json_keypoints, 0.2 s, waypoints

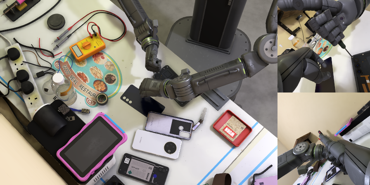R 447 -85 128, 34 94 6, 92 -35 17, 0, tips 59 77 67, 19 36 49, 5 34 44, -10 33 39, -23 30 41. L 509 -136 38, 0 -21 -98, 0 98 -21, 6, tips 13 -26 104, 13 -53 105, 6 -37 63, -8 -34 55, -18 -33 50. Base. Camera 1045 67 1380, -36 -16 -92, -34 94 -3
{"right": {"points": [406.2, -197.8, 120.5, 438.2, -81.9, 126.1, 456.7, -88.9, 129.4], "thumb": [58.9, 77.5, 67.2], "index": [19.2, 35.5, 49.3], "middle": [5.0, 34.4, 43.5], "ring": [-9.9, 33.3, 39.3], "little": [-23.4, 29.9, 41.1]}, "left": {"points": [508.9, -110.8, 155.7, 509.0, -123.2, 35.7, 509.0, -148.7, 41.1], "thumb": [12.5, -26.4, 104.1], "index": [12.8, -53.5, 105.4], "middle": [5.5, -36.7, 62.6], "ring": [-8.3, -33.7, 55.3], "little": [-17.6, -33.2, 49.8]}, "base": [0.0, 0.0, 0.000]}

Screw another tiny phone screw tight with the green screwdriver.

{"right": {"points": [401.3, -195.4, 115.9, 442.2, -82.3, 121.5, 460.1, -90.7, 124.8], "thumb": [54.1, 80.6, 67.1], "index": [18.7, 37.0, 47.0], "middle": [4.7, 36.8, 44.1], "ring": [-10.1, 34.9, 39.0], "little": [-23.6, 30.9, 39.9]}, "left": {"points": [509.3, -111.0, 155.5, 509.3, -123.5, 35.4, 509.3, -148.7, 40.8], "thumb": [12.5, -26.3, 104.1], "index": [12.6, -52.7, 104.7], "ring": [-8.3, -33.6, 55.3], "little": [-17.3, -33.1, 49.7]}, "base": [0.1, 0.1, 0.000]}
